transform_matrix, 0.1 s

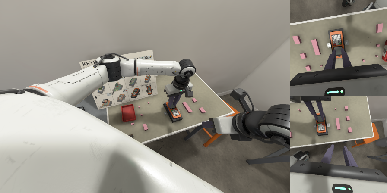R 422 -140 141, 37 11 -92, 49 -87 9, 40. L 505 47 58, -1 -1 -100, -72 70 0, 22. Base. Head 28 52. Camera 136 36 557, 54 29 -79, 48 -88 0
right matrix: 0.789 0.492 0.367 0.422 0.488 -0.866 0.110 -0.140 0.372 0.093 -0.924 0.141; gripper: 0.040
left matrix: -0.696 -0.718 -0.007 0.505 -0.718 0.696 -0.006 0.047 0.009 0.000 -1.000 0.058; gripper: 0.022
base: 0.000 0.000 0.000
head: 0.497 0.907

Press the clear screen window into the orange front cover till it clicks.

right matrix: 0.789 0.492 0.367 0.422 0.488 -0.866 0.110 -0.140 0.372 0.093 -0.924 0.142
left matrix: -0.696 -0.718 -0.008 0.505 -0.718 0.696 -0.007 0.047 0.010 0.001 -1.000 0.055
